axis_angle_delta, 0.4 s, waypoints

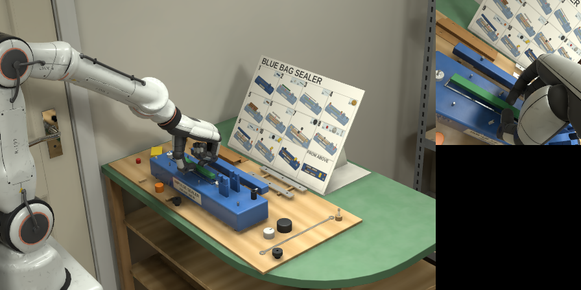R 585 79 79, 2 0 -100, 100 -6 2, 0, tips 24 51 154, 26 81 157, 9 64 89, -14 60 80, -31 60 72. Base. Camera -321 -1293 960, 52 73 -44, 80 -60 -5

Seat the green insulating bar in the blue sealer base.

position: -0.1 0.1 -0.7; rotation: 0.56 0.13 0.82 2.0; thumb: 0.1 1.1 -0.5; index: 0.2 -1.0 -0.6; middle: 0.0 0.0 0.0; ring: 0.0 0.0 0.0; little: 0.1 0.0 0.0
base: 0.0 0.0 0.0
